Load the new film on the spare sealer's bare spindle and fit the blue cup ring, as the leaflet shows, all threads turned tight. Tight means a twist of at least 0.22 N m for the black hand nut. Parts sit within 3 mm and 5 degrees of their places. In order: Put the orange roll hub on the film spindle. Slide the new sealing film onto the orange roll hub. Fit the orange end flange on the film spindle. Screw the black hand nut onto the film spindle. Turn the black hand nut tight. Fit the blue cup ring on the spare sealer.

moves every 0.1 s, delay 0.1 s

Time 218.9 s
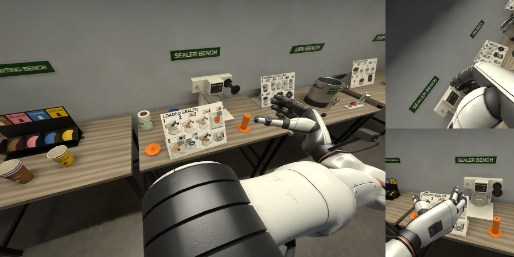C542 R571571353426503567567495574136t521485675i530648677m506649678r482650673l460647646e505539256

hold
R500497500
R500491500e500491500
R500482500e500482500
R500476500e499478500
R500475500e498480499
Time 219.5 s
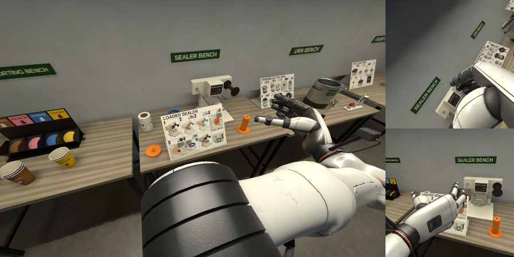C542 R571570353426503567567495574136t521485675i530648677m506649678r482650673l460647646e505540256

R500478501e499480500
R500480501e500480500
R500482500e501479500
R500489500e503482501
hold
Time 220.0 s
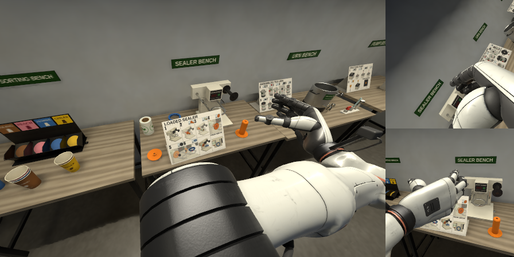C542 R571570353426503567567495574136t521485675i530648677m506649678r482650673l460647646e505540256

hold
hold
hold
hold
B503498500
B513494500
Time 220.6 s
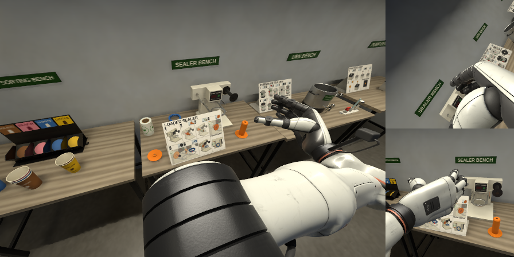C542 R571571353426503567567495574136t521485675i530648677m506649678r482650673l460647646e505539256

B527488500
B540482500
B548478500
B550477500
B548478500
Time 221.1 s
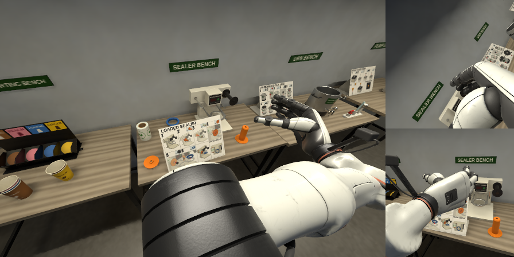C542 R571571354426503567567495574136t521484675i530648677m506649678r482650673l460647646e505539256

B542480500
B532485500
B519491500
hold
hold
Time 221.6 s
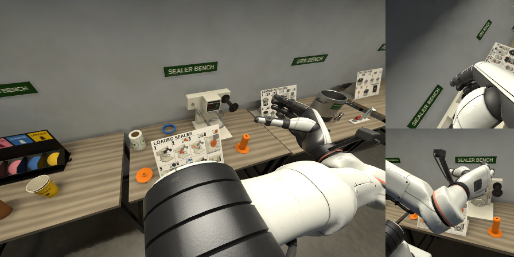C542 R571571353425503567566495575136t521484675i530648677m506649678r482650673l460647646e505539255

hold
hold
hold
R506507507497499498500t500504501i500496501m500496500r500496500l500497502
R513515513495498496500t500510501i500490501m500490500r500490500l500493504
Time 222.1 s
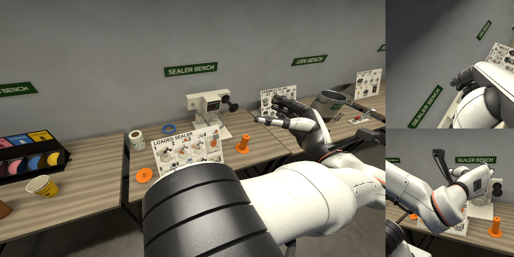C542 R571571353426503567567495574136t521484675i530648677m506649678r482650673l460647646e505539256

R518524518494498496500t500511501i500488501m500488500r500488500l500492504
R519531521494499496500t500512500i500488500m500488500r500488500l501492504
R518540523495501496500t500512500i500489500m500488500r500488500l501492504
R518547524495504495500t500512500i500489500m500488500r500488500
R517551524496506496500t500502500i500501500m500499500r500494500l500494503
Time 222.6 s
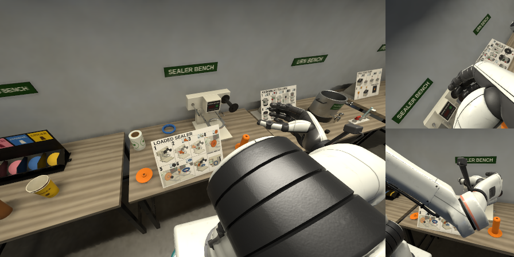C542 R579586363424515563564498577110t522501677i530631678m506633678r482633673l461636651e524534261

R515553523497507496500t500511500i500496500m500498500r500495500l500493503
R514555522496508497500t500502500i500499500m500498500r500498500l500493502
R514554522496509497500t500504500m500495500r500496500
R514554522496509497500i500496500m500495500r500498500
R513554522496509497500t500509500m500498500
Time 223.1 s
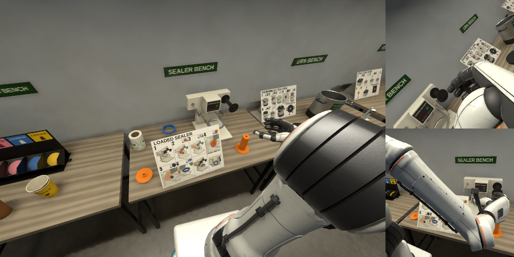C542 R588615376432524569571498570094t522510677i530626678m506626678r482624673l461625655e545534271

R513554522496509497500t501523499i500490500m500496500
R514554522495509497500t499500500i500501500m500499500
R514553521494509497500t500492500i500501500m500499500
R513553521494509497500t499486500
R513551521495508497500
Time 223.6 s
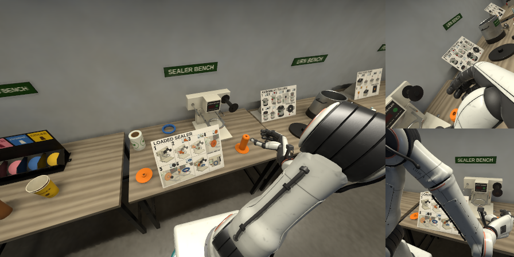C542 R597645389443532576580499560084t521517677i530622678m506622678r482623673l461626655e565542288

R513549521495508497500
R511544518495508497500
R508535514496507498500
R507527511497506498500
R505520508498505498500
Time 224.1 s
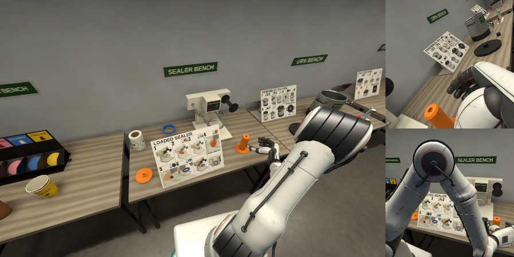C542 R603671400453540579586500551090t521511676i530622678m506622678r482623673l461626655e577555304

R502511504
hold
hold
hold
hold
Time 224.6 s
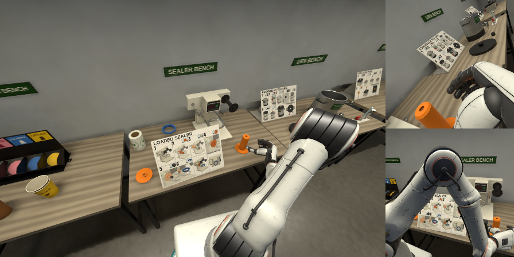C542 R605677403457542580588500547090t521511676i530622678m506622678r482623673l461626655e579558308

hold
hold
R499498499
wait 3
R495501505t500506500i500496500m500494500r500494500l500494500
R490503511t500512500i500490500m500489500r500489500l500488500
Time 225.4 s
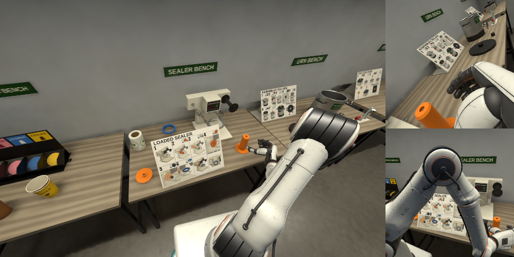C542 R605676403458542580588500547090t521511676i530622678m506622678r482623673l461626655e578558308

R486507518i500489500m500489500r500489500
R485509522t500505500i500499500m500499500r500495500l500497500
R486510523t501516498i500493499m500497499r500497500l500499500
R488509520t500501500i500498500m500498500
R491508514t501507499i500492499m500495499
